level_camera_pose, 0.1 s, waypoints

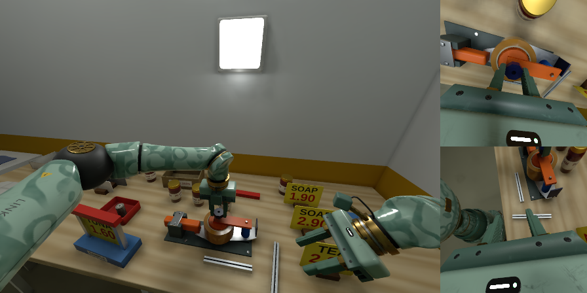R 195 369 212, -69 71 14, 18 -1 98, 50. L -5 425 380, 1 100 0, 99 -1 -15, 32. Base. Camera 1359, 0 42 91, 100 0 0
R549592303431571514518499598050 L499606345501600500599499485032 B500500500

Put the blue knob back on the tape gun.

R549592303431571514518498598050 L499608345502600500599498485000
